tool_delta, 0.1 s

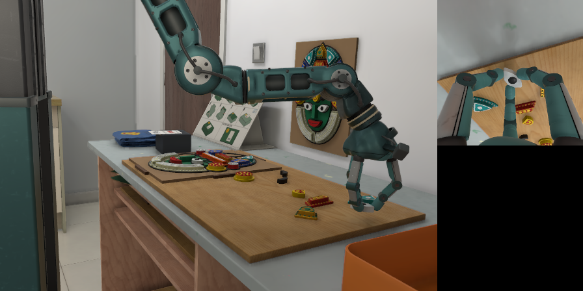R 296 243 739, 0 100 0, -95 1 31, 25, tips 0 -21 152, 18 10 152, -18 10 152. Base. Camera 302, 1 18 98, 100 -3 0

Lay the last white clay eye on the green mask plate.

R483526487500500525485t500502500i496497498m505498498 B500500500
